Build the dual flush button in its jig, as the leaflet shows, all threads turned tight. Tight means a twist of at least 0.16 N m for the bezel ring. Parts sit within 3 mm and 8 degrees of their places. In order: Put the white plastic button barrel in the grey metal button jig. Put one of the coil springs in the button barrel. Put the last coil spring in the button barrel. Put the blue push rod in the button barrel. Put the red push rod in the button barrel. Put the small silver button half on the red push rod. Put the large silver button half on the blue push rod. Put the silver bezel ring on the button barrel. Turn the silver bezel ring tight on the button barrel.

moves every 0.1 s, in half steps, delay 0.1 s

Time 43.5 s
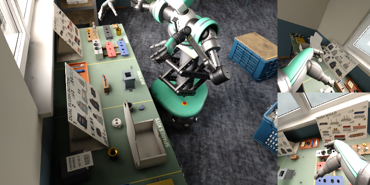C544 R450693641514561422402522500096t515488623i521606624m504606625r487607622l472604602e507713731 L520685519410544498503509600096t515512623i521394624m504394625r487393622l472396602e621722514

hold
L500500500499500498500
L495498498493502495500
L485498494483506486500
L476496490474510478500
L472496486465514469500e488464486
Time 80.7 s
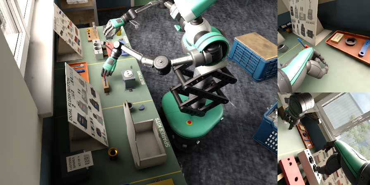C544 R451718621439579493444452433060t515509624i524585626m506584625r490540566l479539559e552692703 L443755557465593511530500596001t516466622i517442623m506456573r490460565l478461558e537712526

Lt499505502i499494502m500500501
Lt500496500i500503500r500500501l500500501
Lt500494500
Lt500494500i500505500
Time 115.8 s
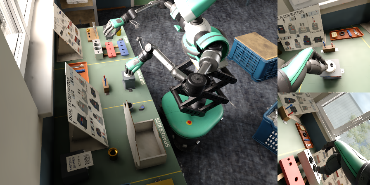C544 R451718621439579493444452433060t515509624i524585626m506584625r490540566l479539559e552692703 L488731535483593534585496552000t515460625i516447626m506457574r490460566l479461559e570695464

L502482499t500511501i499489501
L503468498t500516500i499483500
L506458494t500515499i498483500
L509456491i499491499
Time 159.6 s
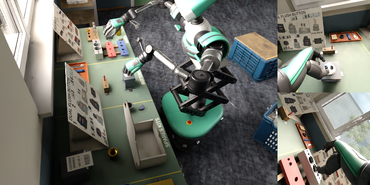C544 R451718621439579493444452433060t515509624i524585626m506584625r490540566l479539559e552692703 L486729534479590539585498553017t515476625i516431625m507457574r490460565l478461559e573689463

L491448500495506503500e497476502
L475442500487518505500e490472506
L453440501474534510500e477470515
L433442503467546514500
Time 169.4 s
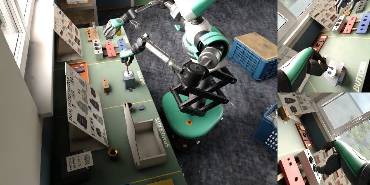C544 R451718621439579493444452433060t515509624i524585626m506584625r490540566l479539559e552692703 L485722540498600502592503462000t515462624i516445625m506455563r490458556l478458551e566681467

L499536498
L500532500
L500532500499498498500
L500520500
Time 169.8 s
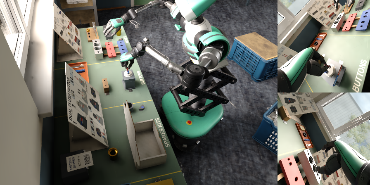C544 R451718621439579493444452433060t515509624i524585626m506584625r490540566l479539559e552692703 L485728540498600502592503462000t515462624i516445625m506455563r490458556l478458551e566683467

hold
L502500499t501489496i502508497m500500499r500499500
hold
hold
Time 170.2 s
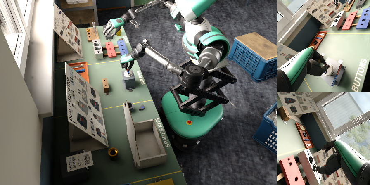C544 R451718621439579493444452433060t515509624i524585626m506584625r490540566l479539559e552692703 L485730540499600502593502462000t515462624i517445625m506455563r490457556l478458551e566684467

hold
hold
hold
hold
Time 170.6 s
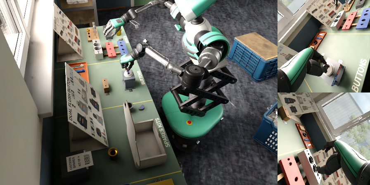C544 R451718621439579493444452433060t515509624i524585626m506584625r490540566l479539559e552692703 L485730540499600502593502462000t515461623i517444625m506455562r490457556l478458551e566684467

hold
hold
R508498518493516495500t500504500i500498499m500498500 Lt500493498i500507498
R515498540482534489500t500509500i500492499m500492500 Lt500498499i500502499
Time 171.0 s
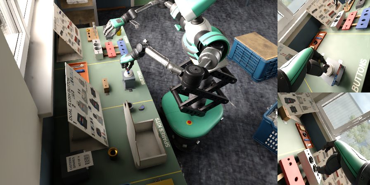C544 R451718621439579494444452433060t515509624i524585626m506584625r490540566l479539559e552692703 L485730540499600502593502462000t515461624i517444625m506455562r490457556l478458551e566684467

R522496556475550484500t500512500i500488500m500489500 L500498500t500501500i500499500
R525498561471556482500t500506500i499497500m500498500 L500496500t500501500
R526500563471560482500t500499500i500500501m500499500 L500482500t500501500i500498500
R525504564473560481500t500502500i500497500m500497500 L501466497499500503500t500502500i500498500
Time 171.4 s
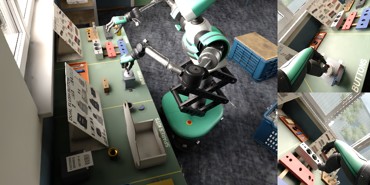C544 R456718633448585498420450466042t515519624i524576625m506577625r490540566l479539559e558689705 L485730540499600502593502462000t515463624i517443625m506455562r490457556l478458551e566684467

R525508564475562480500t500507499m500495499r500500499 L501456490498496505500t500506500i499494500m500500502r500501501l500501501
R526514566476562477500t500501500i500498500m500499500r500500501 L504454475499490510500t500512500i499489500r500502504
R526524563479562475500t500502500i500498500m500499500r500500501 L504464438498476524500t500517500i499484500m500500505l500501504
R524530562481562474500t501510498i499494499m500494499r500500498l500500498 L507478402496464539500t500519500i499482500m500503506r500501507l501503505
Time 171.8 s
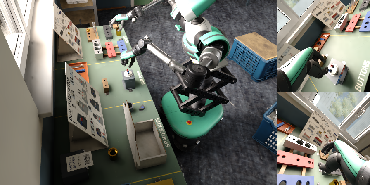C544 R461721647461592502409461512037t515521624i524573625m506574625r490540566l479539559e561687706 L485721537493600501594507467012t515471624i516434625m506455564r490459558l478459552e568682466

R523536561484562472500t500502500i500498500m500499500r499500500l501500500 L509488380498456545500t500515500i499485500m500502508l501502506
R523542561486562471500t501509499i500495499m500496499r500500498l500500499 L510490375498452545500m500500506r500500504e599520463
R523548561488562470500t499494501i500503500m500503501r500500501l500500501 L507494374498452542500m500499504r500500502l500499503e589518475
R523552561488562470500m500502501l500500501 L506496375500452541500r500500502l500500502
